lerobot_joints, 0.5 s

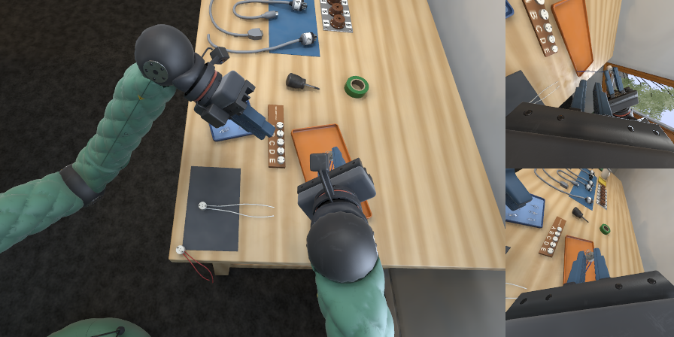R joints 61 33 -51 113 -136 64 -18, 852 -6 160, 70 53 -47, 69 -33 65, 16. L joints 42 17 -11 115 -118 94 72, 787 109 169, 43 -72 -55, 21 -51 83, 14. Torso joints 489. Camera 546 -77 643, 33 27 -90, 75 -65 9
{"right_j1.pos": 61.2, "right_j2.pos": 32.9, "right_j3.pos": -50.7, "right_j4.pos": 112.8, "right_j5.pos": -135.6, "right_j6.pos": 63.5, "right_j7.pos": -18.2, "right_grip.pos": 14, "left_j1.pos": 41.7, "left_j2.pos": 17.3, "left_j3.pos": -10.9, "left_j4.pos": 115.4, "left_j5.pos": -117.8, "left_j6.pos": 94.1, "left_j7.pos": 72.3, "left_grip.pos": 13, "t1.pos": 489.3}

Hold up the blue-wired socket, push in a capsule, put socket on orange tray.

{"right_j1.pos": 62.1, "right_j2.pos": 30.9, "right_j3.pos": -48.5, "right_j4.pos": 104.8, "right_j5.pos": -123.5, "right_j6.pos": 64.0, "right_j7.pos": -18.4, "right_grip.pos": 0, "left_j1.pos": 39.3, "left_j2.pos": 24.4, "left_j3.pos": -11.7, "left_j4.pos": 116.9, "left_j5.pos": -117.9, "left_j6.pos": 90.7, "left_j7.pos": 52.2, "left_grip.pos": 13, "t1.pos": 488.7}
